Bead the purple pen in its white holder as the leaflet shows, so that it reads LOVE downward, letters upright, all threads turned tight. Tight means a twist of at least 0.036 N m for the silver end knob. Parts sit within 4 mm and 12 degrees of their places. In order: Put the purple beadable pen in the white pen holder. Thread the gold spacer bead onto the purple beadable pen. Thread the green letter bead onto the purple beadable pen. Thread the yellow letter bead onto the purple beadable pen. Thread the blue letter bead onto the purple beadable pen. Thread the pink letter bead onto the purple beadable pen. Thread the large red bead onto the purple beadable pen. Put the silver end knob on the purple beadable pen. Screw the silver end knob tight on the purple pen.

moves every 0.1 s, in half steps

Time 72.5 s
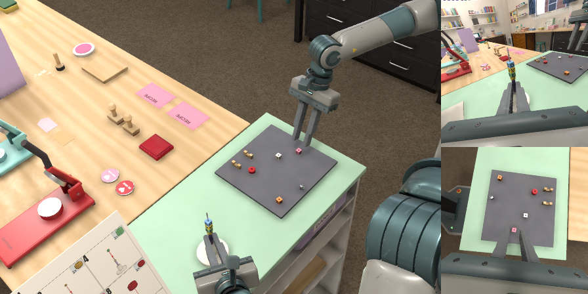C546 R536747484477595478431500572028e632671520 L473743407474535590596501527009e521717267

R488544488
R492536489
R495528493
R497514494
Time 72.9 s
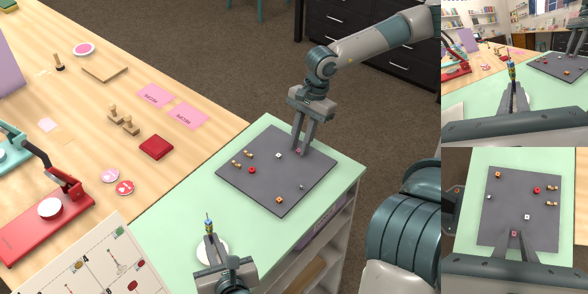C546 R534753482477595478431500572028e630674518 L473743407474535590596501527009e521717267

R499506496500500500473
hold
hold
hold
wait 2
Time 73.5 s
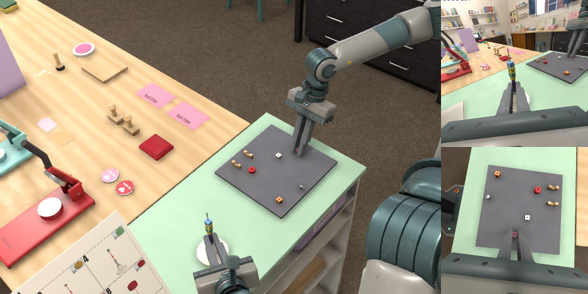C546 R534754482478595478431500572013e630675518 L473743407474535590596501527009e521717267

R500480498
R497460492
R480436473e473470510
R463420449e444470506
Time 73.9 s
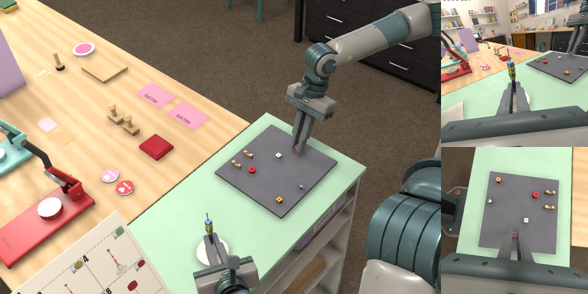C546 R532748480477595478431500572013e629673519 L473743407474535590596501527009e521717267

R441412422500498500500
R428408403
R420408390500498500500
R417408386500498500500
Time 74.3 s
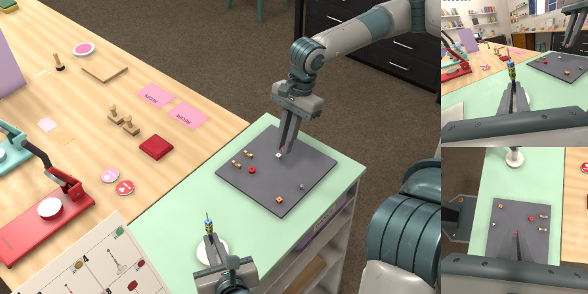C546 R520734465478595478430500571013e614669518 L473743407474535590596501527009e521717267

R417408386
R417410386500498500500
R417412386
R415416385500498502500e363458443
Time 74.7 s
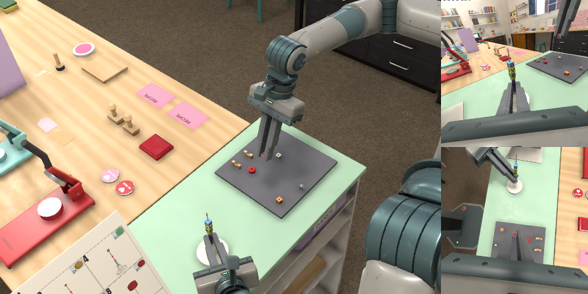C546 R506719447478595478429500571013e592664513 L473743407474534590596501527009e521717267

R411430381e363458432
R408446376500498502500
R406466374
R406482374
